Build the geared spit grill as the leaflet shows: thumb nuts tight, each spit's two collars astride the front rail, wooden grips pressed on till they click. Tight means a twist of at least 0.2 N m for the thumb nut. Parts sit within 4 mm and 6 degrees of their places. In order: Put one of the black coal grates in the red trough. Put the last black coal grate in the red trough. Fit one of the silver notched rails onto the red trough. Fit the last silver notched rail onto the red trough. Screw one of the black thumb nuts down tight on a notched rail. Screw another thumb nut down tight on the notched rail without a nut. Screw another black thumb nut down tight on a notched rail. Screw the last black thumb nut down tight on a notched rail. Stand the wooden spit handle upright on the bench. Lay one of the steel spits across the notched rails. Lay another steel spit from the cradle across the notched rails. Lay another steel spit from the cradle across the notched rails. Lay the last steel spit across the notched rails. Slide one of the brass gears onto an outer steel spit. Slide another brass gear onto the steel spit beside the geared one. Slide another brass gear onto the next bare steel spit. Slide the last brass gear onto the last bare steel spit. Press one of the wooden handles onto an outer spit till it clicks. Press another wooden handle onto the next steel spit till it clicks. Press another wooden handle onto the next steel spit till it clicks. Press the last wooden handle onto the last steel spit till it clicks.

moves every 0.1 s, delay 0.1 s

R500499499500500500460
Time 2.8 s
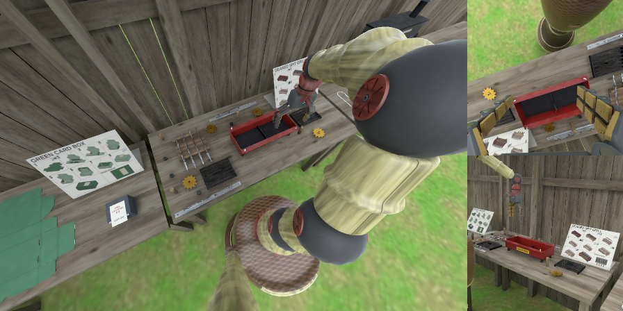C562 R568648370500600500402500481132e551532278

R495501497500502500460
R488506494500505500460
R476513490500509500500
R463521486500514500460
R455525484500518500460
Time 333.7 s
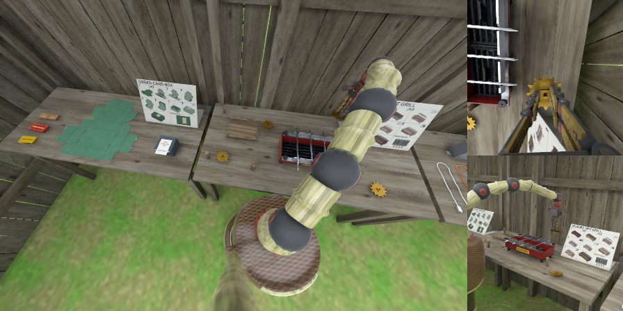C563 R663677415500600500503500600022e602586331

R504464456
R503476447500498500500
R501485444
R500494442499498500500
R499497442
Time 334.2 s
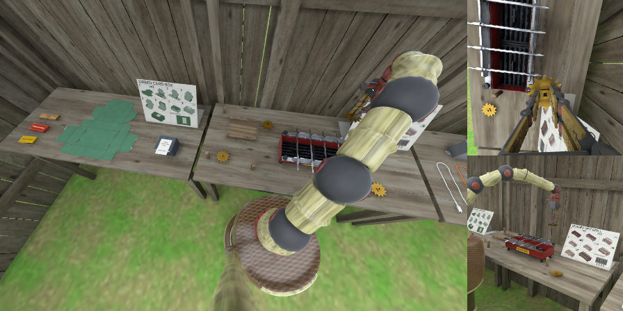C562 R665661394500600501500499600022e599566315

R499498442499499500500
R499498442499499500500
R499500442499498500500
R498503443
R497507446501498500500
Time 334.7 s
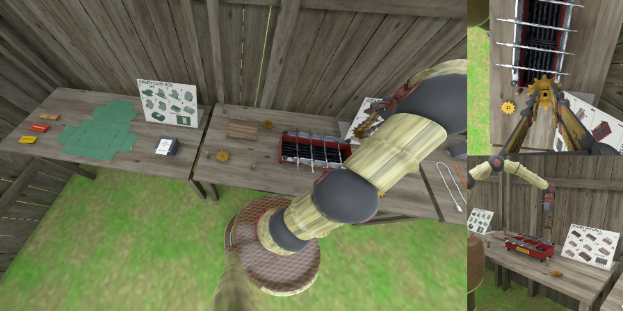C562 R666662365500600501498499600022e593554298

R497509451504499500500
R497509460510499498500
R497508469516499497500
R497508474519499497500
R497509476519499497500
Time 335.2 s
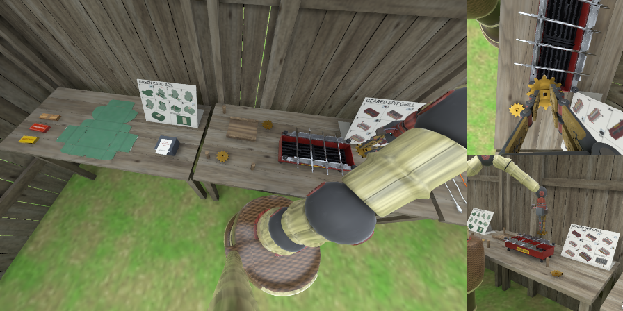C562 R665667343502599515495485599022e587546282

R497510477519499497500
R497511477519500497500
R497512476519500496500
R496513477519499496500
R496514478519499496500
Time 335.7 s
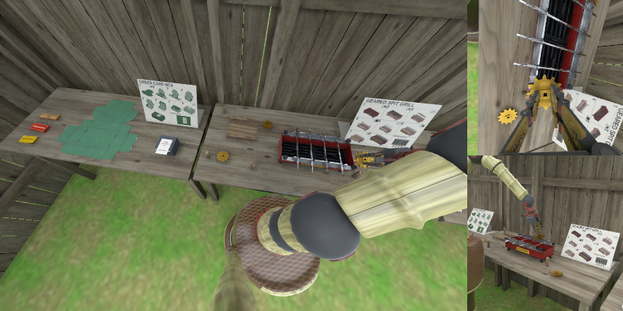C562 R664674332508588548493453588022e583547269

R496515479519499496500
R496515479519499496500
R496514479520499496500
R496514479520500496500
R496515479519500496500
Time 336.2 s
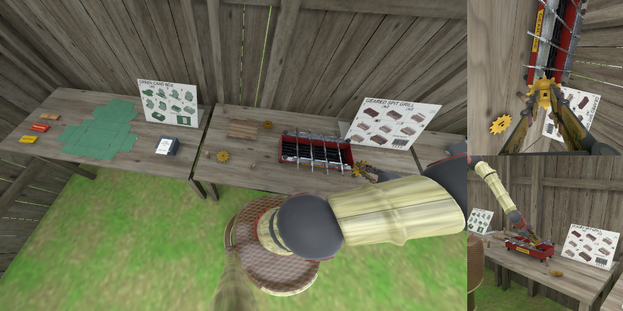C562 R662682322512566575487427567022e586557261

R496515479519500496500
R496515479519500496500
R496515479519500496500
R496515479519500496500
R495515479520500496500
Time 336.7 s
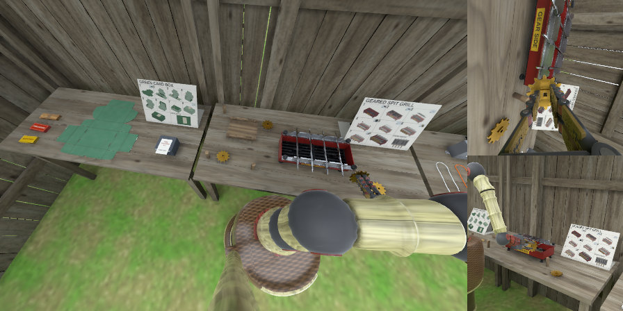C562 R661690312515536592481409538022e599575251

R495515481520500496500
R496514489517500496500
R498511498514500497500
R500505507509500498500
R500501510505500499500
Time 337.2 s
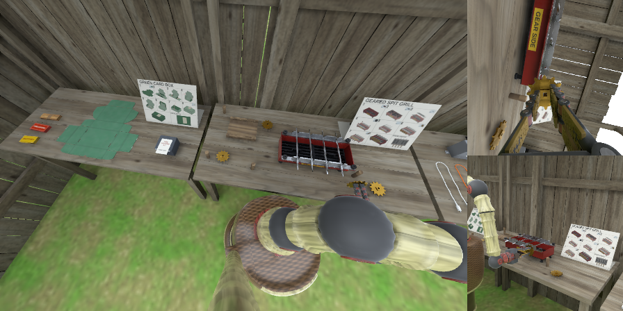C562 R659698305516504599475403508022e612598243

R499498508
hold
hold
hold
hold
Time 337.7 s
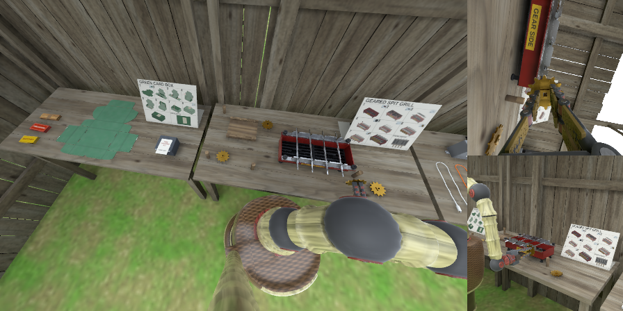C562 R659699307516500599474403504022e614601244

hold
R500498501
hold
hold
hold
R489500503501500502500
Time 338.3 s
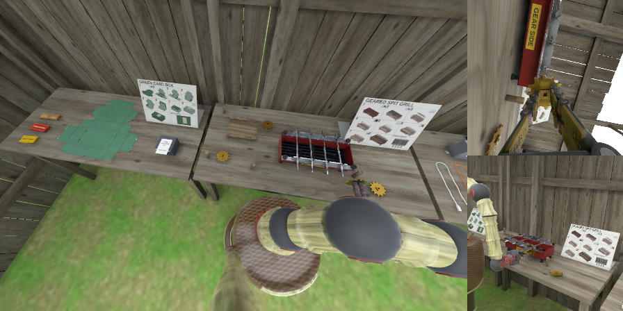C562 R660699307516500599474403504022e614601244

R480502505501500504500
R473504506501501505500
R474503506501500505500
R477503505501500504500
R484501504501500503500
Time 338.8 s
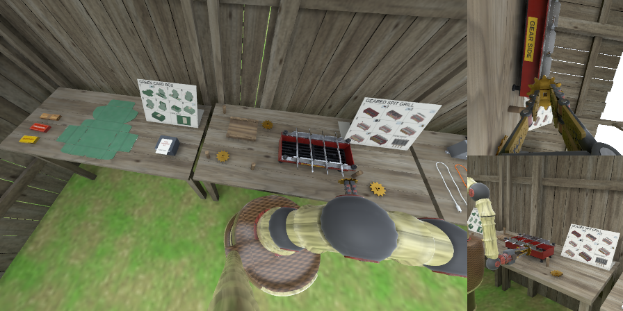C562 R650701310517500599482402503022e612600245

R492500506
R498499511
R501498514
R502498516
R502498515500500500500
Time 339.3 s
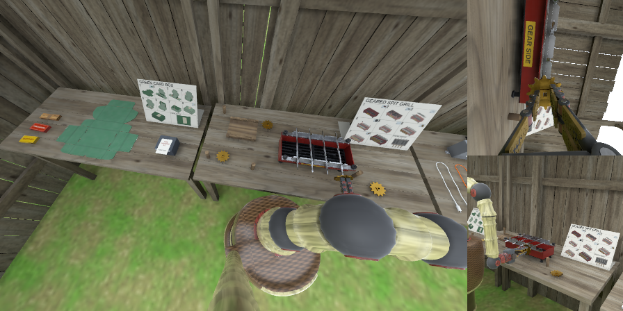C562 R647702315517500599484401503022e612600248

R501498516
R502497515
R502498515
R502498515
R501498514
